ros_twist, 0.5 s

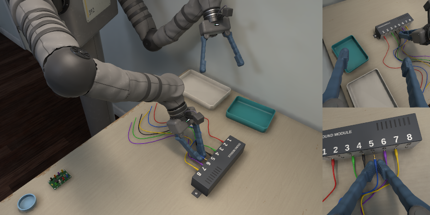R 581 -293 20, 52 -22 -83, -39 -92 0, 4. L 584 -39 210, 38 -56 -73, -86 -52 -5, 124. Camera 625 -815 718, -23 69 -69, 95 32 0

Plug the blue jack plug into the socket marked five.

right_twist: {linear: {x: 0.012, y: -0.006, z: 0.000}, angular: {x: 0.00, y: 0.00, z: 0.00}}
right_gripper: {position: 0.000}
left_twist: {linear: {x: 0.000, y: 0.000, z: 0.000}, angular: {x: 0.00, y: 0.00, z: 0.00}}
left_gripper: {position: 0.124}
